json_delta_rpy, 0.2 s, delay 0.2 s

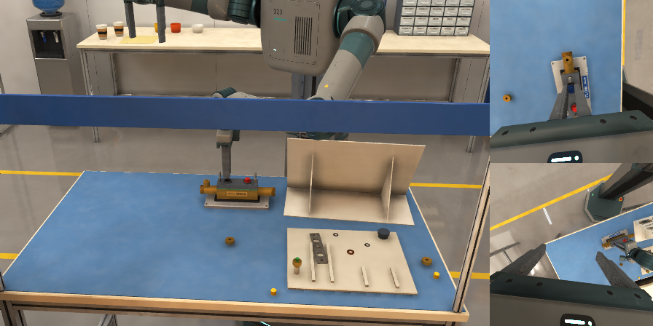R 384 -436 519, 0 0 -100, 0 100 0, 128. L 429 -75 112, 0 0 -100, -87 -49 0, 16. Base. Camera 1619 788 889, -74 -49 -45, -55 83 0

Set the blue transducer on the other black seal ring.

{"left": {"position": {"x": -1.2, "y": -0.4, "z": -7.7}, "rotation": {"roll": 0.0, "pitch": 0.0, "yaw": 0.5}, "grip": 0.10}}
